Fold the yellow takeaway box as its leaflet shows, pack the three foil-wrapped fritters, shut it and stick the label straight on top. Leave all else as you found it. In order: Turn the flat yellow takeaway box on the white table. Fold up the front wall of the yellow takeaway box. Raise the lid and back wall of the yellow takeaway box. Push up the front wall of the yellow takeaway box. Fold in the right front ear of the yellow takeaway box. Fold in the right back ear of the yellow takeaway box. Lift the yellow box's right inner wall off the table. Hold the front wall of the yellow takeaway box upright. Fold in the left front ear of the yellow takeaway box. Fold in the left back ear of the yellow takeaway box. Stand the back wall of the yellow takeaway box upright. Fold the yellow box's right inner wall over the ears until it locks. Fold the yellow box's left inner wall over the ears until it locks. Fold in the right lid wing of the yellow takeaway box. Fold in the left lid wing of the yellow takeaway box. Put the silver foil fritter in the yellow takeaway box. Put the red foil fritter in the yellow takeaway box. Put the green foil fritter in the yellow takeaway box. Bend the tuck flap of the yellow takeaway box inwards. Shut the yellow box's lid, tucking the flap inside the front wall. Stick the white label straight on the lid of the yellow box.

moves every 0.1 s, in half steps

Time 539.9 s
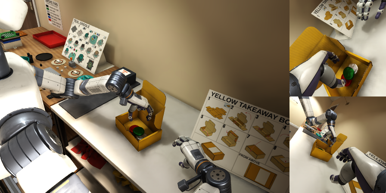C536 R544661387481581555474441577059t515509624i521584625m504584626r487585622l472587609e504638288 L505663439500600500402500481064t515493624i524414625m506413626r490460566l479461559e417651474

R510500512495496497500 L495480495500498500500
R528502532487488493500 L484446487502496498500
R543504550481484492500 L481428482506492491500
R548506555477482491500 L486436481510486482500
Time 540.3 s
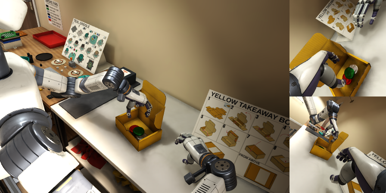C536 R548662392480585548467448579059t515509624i521584625m504584626r487585622l472587609e510638298 L503655436503600502402503479064t515493624i524414625m506413626r490460566l479461559e420649474

R536504542481484492500 L493452482511480476500e515492495
R518500522 L497464483512478474500
R505500505496498497500 L501472484514476472500
L503478484514476472500
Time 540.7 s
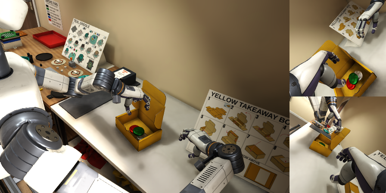C536 R553663398480590539459456580059t515509624i521584625m504584626r487585622l472587609e515636308 L502646434520597512409523465064t515493624i523414625m506413626r490460566l479461559e422648472

L505478485514476472500
L506480489514478474500
R500500500 L506480489514478474500
L507482487514478472500
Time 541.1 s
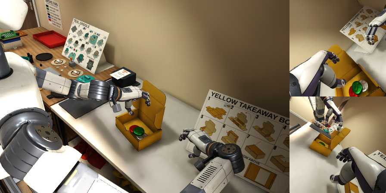C536 R553663397480590539459456580059t515509624i521584625m504584626r487585622l472587609e515636308 L504642432535590525422543455064t515493624i523414625m506413626r490460566l479461559e426649468

L505482485514476472500
L505482485514476472500
L504486491510482480500
L503492496506492489500
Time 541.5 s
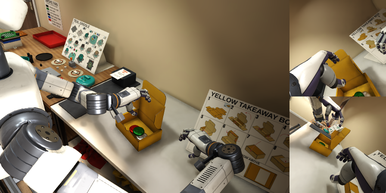C536 R553663397480590539459456580059t515509624i521584625m504584626r487585622l472587609e515635308 L506638429546580539439560448064t515493624i523414625m506413626r490460566l479461559e430650463

L502498500e504494501
Le504494503
hold
hold
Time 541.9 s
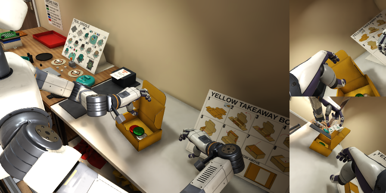C536 R553663397480590539459456580059t515509624i521584625m504584626r487585622l472587609e515636308 L506638429547579540440562449064t515493624i523414625m506413626r490460566l479461559e430649463

Li500499500
Lt500504501i500494501m500497500r500501505l500501501
Lt500511500i499489501m499491500r500499524l501503515
Lt500516499i498484499m498484500r497473550l499491538
Lt500515498i498490499m498484499r497440549l493459547
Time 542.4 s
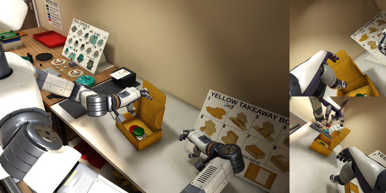C536 R553662397480590539459456580059t515509624i521584625m504584626r487585622l472587609e515636308 L506637429547579540440562449085t515503625i523402626m506404626r490459594l480464577e430649463

Li498492498r497441529l491438529
Lr500458505l494449506
Lr501482498
Ll501489495
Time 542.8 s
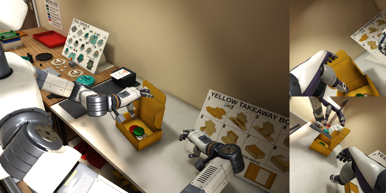C536 R553662397480590539459456580059t515509624i521584625m504584626r487585622l472587609e515636308 L506637429547579540440562449096t515512623i521394624m504394625r487396622l472403606e430649463

Ll501495497
Rt501500501i500501500 Ll500496498
Rt519510501i501512499m500506501r500501500 Ll500498499
Rt545533493i502533492m500521501r499513500l499504499
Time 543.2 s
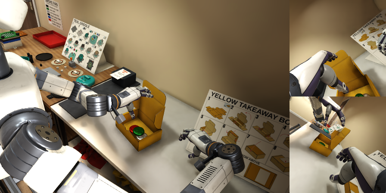C536 R553663397480590539459456580060t519511625i521587625m504585626r487585622l472587609e515636308 L506637429547579540440562449096t515513623i521394624m504394625r488393622l472396602e430649463

Rt553557475i504548481m500545494r498529497l495514494
Rt534571459i504540479m501557480r497544487l492523488
Rt497567455i503524482m501545477r496544478l490527481
Rt483542471i502512489l493522481
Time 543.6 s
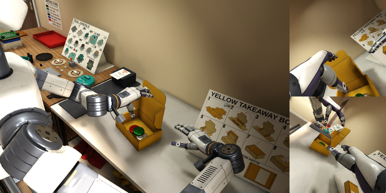C536 R553662397480590539459456580040t574585586i525636604m504645611r484630611l464610598e515636308 L506637429547579540440562449096t515512623i521394624m504394625r488393622l472396602e430649463

Rt485517489m500507493l496513487
Rt494501502i501498502m500493506r500501499
Rt495492511i502488511m500442523r501474517l500492507
Rt489485516i503481516m500398498r505419513l507450519
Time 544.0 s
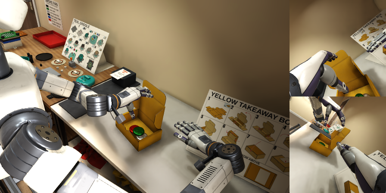C536 R553663397480590539459456580021t556600580i527637604m505636617r483636606l460621587e515636308 L506637429547579540440562449096t515512623i521394624m504394625r488393622l472396602e430649463

Rt481480515i502478515m501404455r507399472l516419494
Rt480484509m505447442r506429443l516429461
Rt486493502i500489506m502489461r503474450
Rt494497499i500492504m499499489l505495474
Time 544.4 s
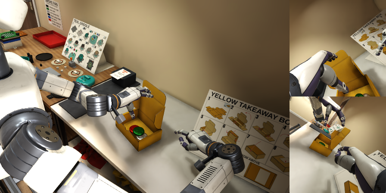C536 R553663397480590539459456580000t534581594i529616619m506540570r490537567l478536564e515636308 L506637429547579540440562449096t515512623i521394624m504394625r488393622l472396602e430649463

Rt499497501m499500494r500500494l501501491
R502500509498498500500r500501495l500501495 L502496500t500493501i500510501m500508500r500507500l500505503
R509504543493490494500t500498501l500501497 L509484504t500488501i500516501m500513500r500512500l500509505
R516506579488480491500t500499500 L516470510498500502500t500485501i500514501m500513500r500511500l500509504
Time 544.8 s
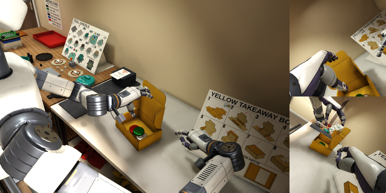C536 R554663400481591537457458580000t533578595i529610621m505540564r490538560l478537555e517635312 L506636429547579540440562449088t515506624i521404625m504401625r488400622l472400605e431648463

R514508599484474490500t499500500 L521464515t500487500i500512500m500513500r500511500l501509504
R505506601482476488500 L521462515498500502500t500487500i500512500m500512500r500511500l500508503
R485502591482478486500 L520462512498500502500t500487500i500511500m500512500r500511500l500516502
R465498581484480487500 L521460508t500487500i500512500m500512500r500512500
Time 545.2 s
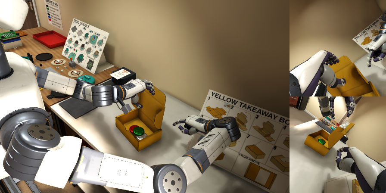C536 R555664419482596523441471575000t532578594i529610622m505540564r490538559l478538555e522629338 L511629432545580539439560448056t515489624i521420625m504417625r488414622l472414610e435644463

R453498576486482487500e499478565 L522464511498500502500t500489500i500505500m500511500r500512500l500510499e522472503
R452500572488486489500e496482556 L526468514497500504500t500498500i500505500m500505500r500506500l500502499
R452500562493490492500 L529478518497500504500t500498500m500503500r500505500l500503500
R453500547496494497500 L533486519497500504500t500501500m499500500r500503500
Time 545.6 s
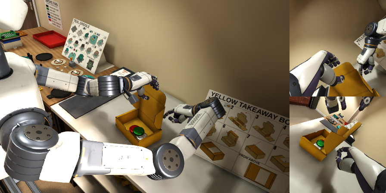C536 R546664434488598513431482570000t532578594i529610622m505540564r490538559l478538555e521625350 L516622435544582537438558446040t515481624i521427625m504426625r488424622l472423609e439639463

R456500536 L532492521497500505500t500495499i500503499m500502500
R457500528 L534494521495500505500t500499500i500502500m499500500
R467502510 L534498523495500505500t500494500i500503500m500502500
R477500495 L532502521495500505500t500499500i501500500m500501500
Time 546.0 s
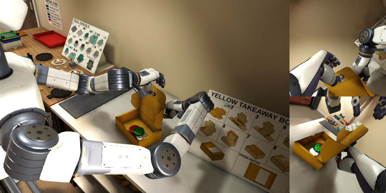C536 R537664439488599512430483570000t532578594i529610622m505540564r490538559l478538555e519628351 L523621439541585535436553445035t515478624i521429625m504428625r488427622l472425609e441637462

L521512515494500507500t500501500i500498500m501500500
L513522507494500507500t500502500i500498500m500499500
L504528503494500507500
L498530500495500505500
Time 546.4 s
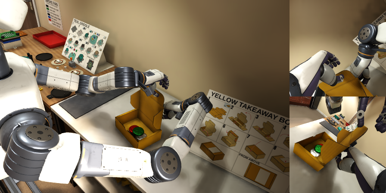C536 R536664438488598512431483570000t532578594i529610622m505540564r490538559l478538555e520629350 L526625441536588532434548443036t515478624i521428625m504428625r488427622l472425609e441638462

L496530497495500505500
L496528497495500505500e492508500
L498518498
hold
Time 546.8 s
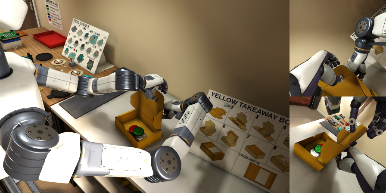C536 R536664438488598512430483570000t532578594i529610622m505540564r490538559l478538555e519628350 L525630441533590529432544441036t515478624i521428625m504427625r488427622l472425609e439640461

hold
hold
Lt500495500i500504500m500505500r500506500l500505500
hold
Li500504500r500506500l500505500
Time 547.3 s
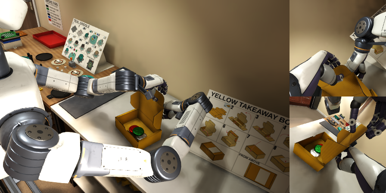C536 R536664438488598512430483570000t532578594i529610622m505540564r490538559l478538555e519629350 L525631440533590529432544441029t515475624i521431625m504431625r488431622l472429609e439640461

Lt500496500i500504500m500505500r500506500l500505500
Li500504500r500506500l500505500
Lt500497500i500504500m500505500r500506500l500506500
Lt500496500i500505500m500505500r500506500l501506500
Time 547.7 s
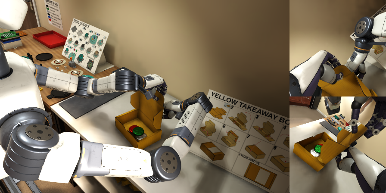C536 R536664438488598512430483570000t532578594i529610622m505540564r490538559l478538555e519628350 L525630440533590529432544441021t515471624i521436625m504436625r488438622l472435609e439640461

Li500505500m500505500r500506500l501506500
Lt500496500i500505500m500505500r500506500l500506500
Lt500496500i500505500m500505500r500506500l500500499
Lt500498500i500505500m500505500r500505500l500498500
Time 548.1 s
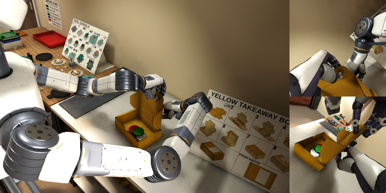C536 R536664438488598512430483570000t532578594i529610622m505540564r490538559l478538555e519628350 L525630440533590529432544441011t515468624i521442625m504442625r488446622l472441609e439640461

Lt500501500i500505500m500505500
Li500505500m500505500r500501499
Lt500498500i500503500m501500500r500502499l500501500
Lt500490497i500503498m500500499r500503499
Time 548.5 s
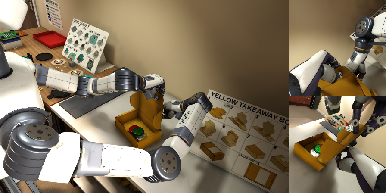C536 R536664438488598512430483570000t532578594i529610622m505540564r490538559l478538555e519628350 L525630440533590529432544441006t515469625i521447626m504448625r487447622l472438610e439640461

Lt501482495i500506497m500502498r500503499l500502500
Lt502479493i500507496m500504498r501504498
Lr501505498l500502499
Li499509496m500504498
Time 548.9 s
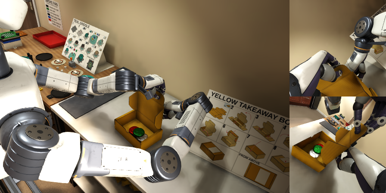C536 R536664438488598512431483570000t532578594i529610622m505540564r490538559l478538555e519628350 L525631440533590529432544441000t515463624i521448624m504448624r487448622l472441609e439640461

hold
hold
Rt501500500 L486502489508500491500
L472506478516500483500
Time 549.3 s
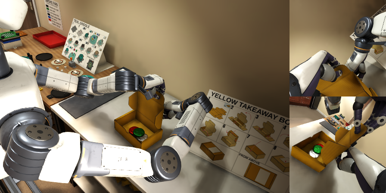C536 R536664438488598512431482570000t532578594i529610622m505540564r490538559l478538555e519628350 L524631440535589530433546442000t515463624i521448624m504448624r487448622l472441609e439640462

L468512475521500476500
L473514480524500472500
L479518485525500470500
R500502500 L482522488525498470500e474516515
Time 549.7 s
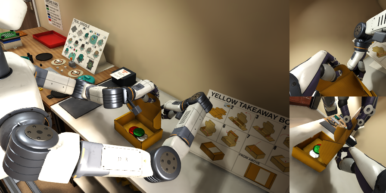C536 R536664438488598512430482570000t533578594i529610622m505540564r490538559l478538555e519628350 L519632436551575543443567451000t516462623i521448624m504448624r487448622l472441609e433645464

L484526488525498470500e477514514
L486530491526498473500e477514512
L487536495526500473500t501485494i499511495m501505498e476516509
L490540498524498472500e478516508
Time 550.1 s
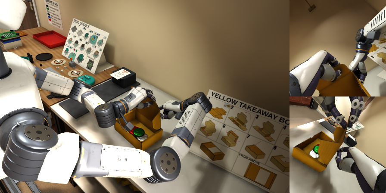C536 R536664438488598513430483570000t533578594i529610622m505540564r490538559l478538555e519629349 L516634433564553555460585465000t516460623i521447625m504447624r487447623l472440609e429647466

L492544500524498472500
L496548501524498472500t500488496i499513495m500507497r501506497l501501500
L499550506524498474500
L502550509521498476500e484520490
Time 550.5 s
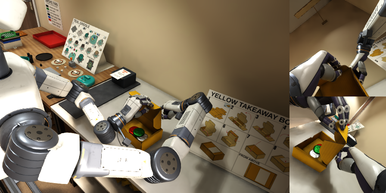C536 R536664438488598512430482570000t533578594i529610622m505540564r490538559l478538555e519629349 L515640432573529562478596481000t516461623i522448624m504448624r487448622l473441609e426650466

L510548512516500483500i498510496m501505498r501503499l500499500e481526486
L517544516510500492500e486520487
L516534513
hold
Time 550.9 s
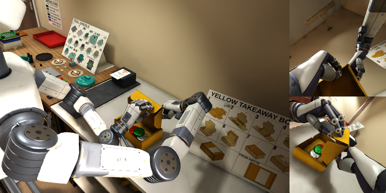C536 R536664438488598513431483570000t532578595i529610622m505540564r490538559l478538555e519629350 L516645433575515564489599490002t515463624i520447625m504445625r488447622l473440609e424653464

hold
Lt502483493i500510496m500508497
L507518506495498505500t501487495i500508497m500506498r500503498
L506520501494488507500t500496499i500503499m500502499r500501499
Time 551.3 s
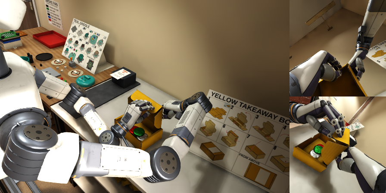C536 R536664438488598512431483570000t532578595i529610622m505540564r490538559l478538555e519629350 L516645433574515565489599490003t515462624i521446625m504443626r487446623l473440609e424654464

L506522499492478507500t500501500i499499500m500499500r500499500l500499500e507524455
L506522499492482507500t500504500i499498499m500498499r500498500l500496500e499528455
L504518501t501505500i499498499m500497499r500496500l500494500e492522472
Lt501507500i500493499m501495499r500492499e492512488
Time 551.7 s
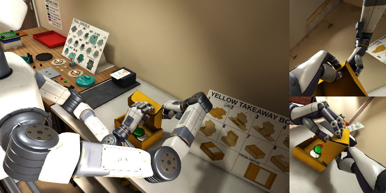C536 R536664438488598512431482570000t533578594i529610622m505540564r490538559l478538555e519629350 L516648433568518571488598486014t515467624i520439626m504437626r487442623l473436609e424658457

Rt500499500 L502512502500498502500i501494499m501496498r501491499
L504510503t500502500i501495499r501494499l499498500
L505512505
L507514508495500505500m500502499
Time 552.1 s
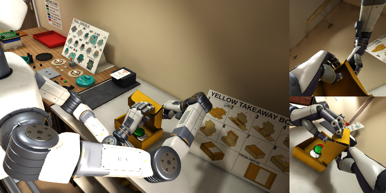C536 R536664438488598512431483570000t532578594i529610622m505540564r490538559l478538555e519629350 L516649433567518572488598486025t515471624i521432625m504431625r488434622l472433609e424659456

L510520510492500507500i501502500m500504499r499501500
L514520513492500507500i501503500m500506499
Rt501500501 L517522516494498507500i500504500m500507499
L517520518494498507500m500507498
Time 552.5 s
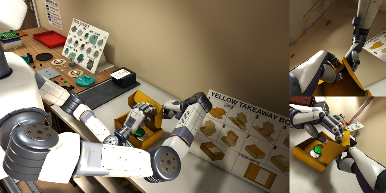C536 R536664438488598512431483570000t532578594i529610622m505540564r490538559l478538555e520629350 L518652435566524571484597482023t515471624i522431626m504435625r487435622l472433609e423659455

L517518518494500509500i500505499m500506498
L511512515494500507500i500507499m500501500
L506506509i500507499m500498501
Rt502499501
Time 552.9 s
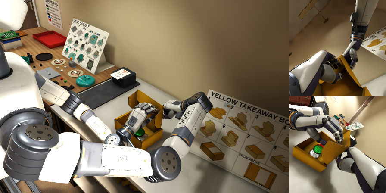C536 R536664438487598512431482570000t532578594i529610622m505540564r490538559l478538555e520629350 L520654436566527570482596480019t515471624i521437625m504437624r487435622l472433609e423659456

hold
hold
Li499501500
L498498500i499500500
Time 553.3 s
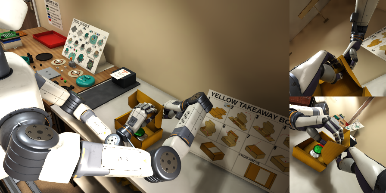C536 R536664438487598512431482570000t533578594i529610622m505540564r490538559l478538555e520629350 L520654436566527570482596480019t515471624i521439625m504436625r487435622l472433609e423659456

L489486492502498500500i499499501m500500501
R504498493505502503500 L481476484502498498500
R514496482516504513500 L479468483i500497501
R518492473524506521500 L483474484i500497501e503496505
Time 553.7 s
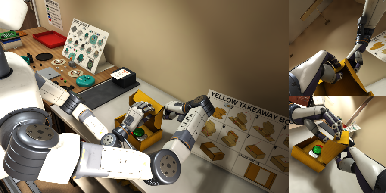C536 R537663436482597519433474570000t533578595i529610622m505540564r490538559l478538555e519630348 L516648433566526570483597481019t515471624i520437625m504436626r487435622l472433609e423659455

R516492471528510524500 L488488487i501498500
R506490473526514522500 L492502490i501498500
R493488474525520519500 L491504492
R485486476525522519500 L491504494
